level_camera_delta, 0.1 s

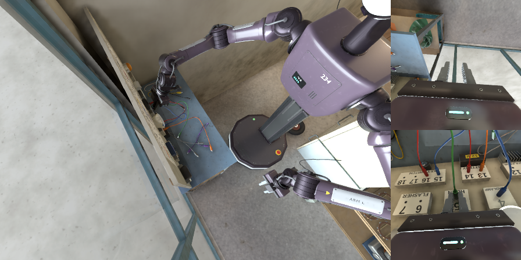R -254 908 438, -45 86 -26, 50 0 -87, 11. L 300 960 19, -26 96 -15, 50 0 -87, 30. Base. Camera 1125, -4 95 32, 100 4 0

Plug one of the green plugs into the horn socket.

R495500497500500500489 L501500500 B500500500
